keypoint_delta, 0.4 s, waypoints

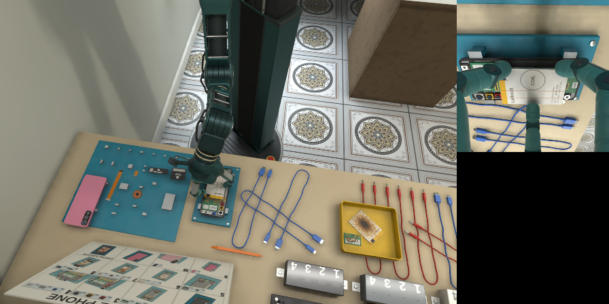R -63 806 338, 7 100 0, 63 -5 77, 62, tips 0 -37 151, 32 19 152, -37 22 152. Base. Camera 860, -1 88 48, 100 1 0

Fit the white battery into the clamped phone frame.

R500505500509498512491500489t500502499i495497498m510494498 B500500499
